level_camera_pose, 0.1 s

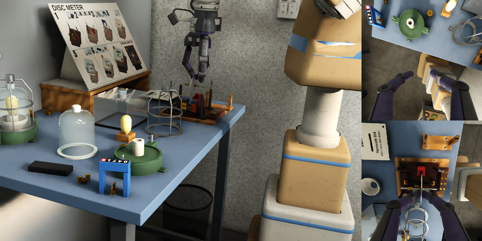R 65 271 1339, 0 100 0, 92 0 -38, 0, tips 0 -8 146, 0 5 146. L 60 183 928, 0 100 0, 4 0 100, 34, tips 0 26 146, 0 -25 146. Base. Camera 413, 2 31 95, 100 -5 0
R516568585500600500592500462000t500500500i500500500 L515546482500600500504500600034t500500500i500500500 B500500500

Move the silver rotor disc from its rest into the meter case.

R516569585500600500592500462000t500512494i500481490 L515546482500600500503500600034
